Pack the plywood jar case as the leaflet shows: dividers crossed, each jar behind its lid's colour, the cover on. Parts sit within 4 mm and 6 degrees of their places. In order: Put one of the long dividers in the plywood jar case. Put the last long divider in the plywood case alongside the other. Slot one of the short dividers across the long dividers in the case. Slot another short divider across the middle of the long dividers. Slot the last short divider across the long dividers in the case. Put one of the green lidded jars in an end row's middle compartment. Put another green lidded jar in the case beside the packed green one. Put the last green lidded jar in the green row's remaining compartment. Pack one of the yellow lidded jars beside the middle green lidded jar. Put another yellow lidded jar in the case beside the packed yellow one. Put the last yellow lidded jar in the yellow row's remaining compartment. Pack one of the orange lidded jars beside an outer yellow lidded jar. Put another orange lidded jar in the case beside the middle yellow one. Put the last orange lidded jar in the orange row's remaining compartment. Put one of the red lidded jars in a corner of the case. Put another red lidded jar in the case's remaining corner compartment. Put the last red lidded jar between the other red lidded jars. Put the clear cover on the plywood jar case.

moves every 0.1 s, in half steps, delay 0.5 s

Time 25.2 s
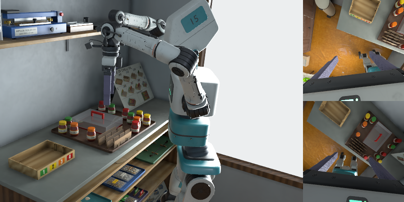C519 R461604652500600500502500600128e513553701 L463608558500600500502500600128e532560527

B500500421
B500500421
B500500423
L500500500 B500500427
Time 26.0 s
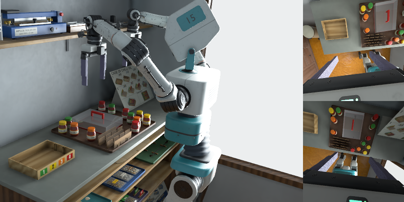C519 R481604699500600500547500589128e549553720 L440608614500600500546500589128e488560555

B500500460
R498500498 B500500469
L498500498 B500500478
B500500488
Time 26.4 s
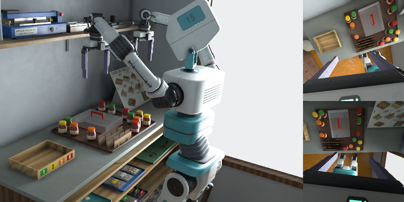C519 R496604716500600500563500577128e567553722 L439608641500600500563500577128e474560574

R498500500 L498500498
hold
hold
hold
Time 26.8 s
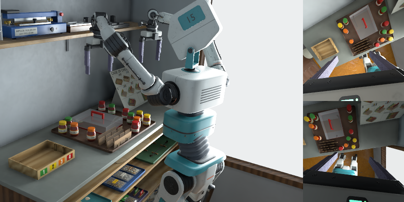C519 R505604724500600500572500570128e578553722 L441608656500600500572500570128e467560587

hold
hold
L497500495
L491500486502498500500
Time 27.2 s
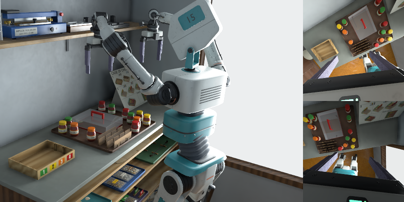C519 R506604724500600500573500569128e579553722 L441608657500600500573500569128e466560589

L485500474502496502500
L479500463502494502500e507504469
L475500454504492503500e508506461
L473504445504492503500e508512451
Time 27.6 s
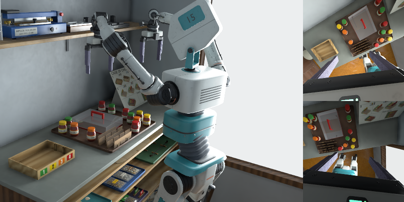C519 R506604725500600500573500569128e579553722 L441608657500600500573500569128e466560589

L473510435504490501500e508518444
L472514431504490501500e506524440
L473522427506492499500e507532436
L476532428507494497500e506540434
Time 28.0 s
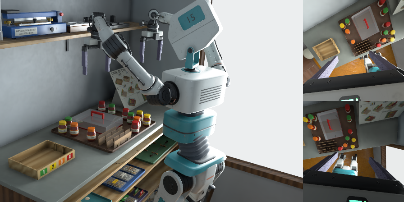C519 R506604725500600500573500569128e579553722 L437608650499600502570500571128e466561584

L482542431507494497500e503550435
L488552438507498495500e503556439
L495560448508502493500e499564445
L500568461508506491500e493570454
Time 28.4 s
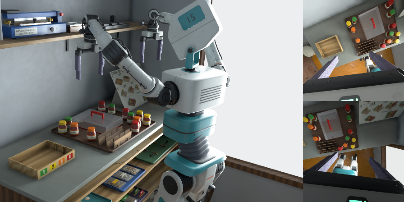C519 R506604725500600500573500569128e580553722 L431611636497600506565498576128e468565572

L506574479508510491500e489576463
L515578497510516492500e485582472
L521578517510520492500e481582484
L527574534509526494500e473578501
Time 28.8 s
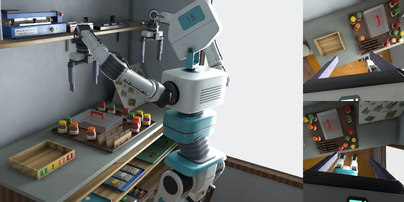C519 R506604725500600500573500569128e579553722 L427621622500599512563490577128e468576557

L537570549509532496500e469578512
L543564560509536498500e463576523
L549556570508540500500e460572536
Re502500500 L554550575505544503500e459562549
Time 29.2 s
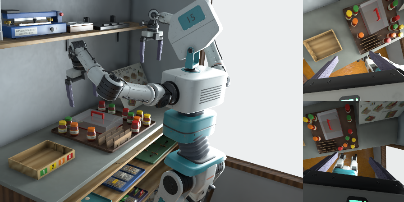C519 R506604725500600500573500569128e580553722 L429638619508598520569480569128e466594548

L560544574503546505500e457546556
L562534572501548506500e457534567
L562530564498550508500e461526567
L560526556498548512500e467516569
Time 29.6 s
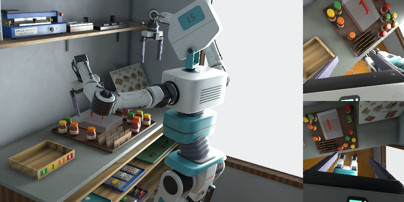C519 R506604725500600500573500569128e580553722 L438652630516596524583474549128e460611550

L556522546497546514500e472504566
L549516537497544514500e477494563
L543512529495540513500e479490559
L536510524495536515500e483488554
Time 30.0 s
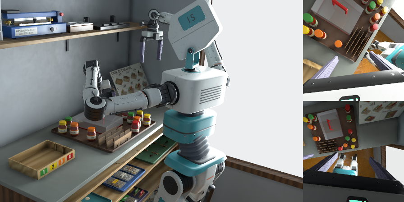C519 R506604725500600500573500569128e579553721 L451661646520596518596477515128e450622563

L529510516495532515500e488482549
L524506513495528513500e491480543
L518504510496524511500e493486535
L513504507496518509500e495486525
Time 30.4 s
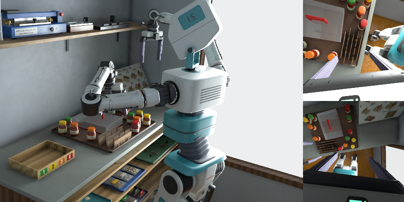C519 R506604725500600500573500569128e580553722 L462666656515599509597487482128e444624578

L509502504499512506500e497490514
L505502503499508504500e498494510
hold
hold
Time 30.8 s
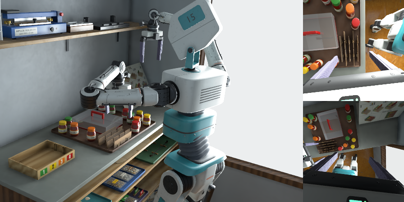C519 R506604725500600500573500569128e580553722 L468667659506600502592496462128e441620589

hold
L500516500500500500460
L500532500500500500460
L500542498500500500460
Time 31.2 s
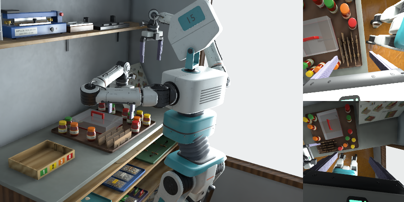C519 R506604725500600500573500569128e579554721 L470668660500600500588500452128e440618593

L500542500500500500460
L500536500500500500460
L500528500500500500460
L500516500500500500460
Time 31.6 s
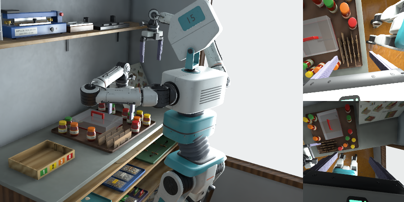C519 R506604725500600500573500569128e579554721 L470669660500600500588500452128e440619593

L500504500500500500462
hold
hold
hold
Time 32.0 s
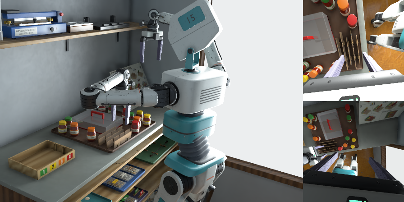C519 R506604725500600500573500569128e579554721 L470679660500600500588500452065e440622592

hold
L498518498
L499538496
L499554496
L497564495502502500500
L496564497
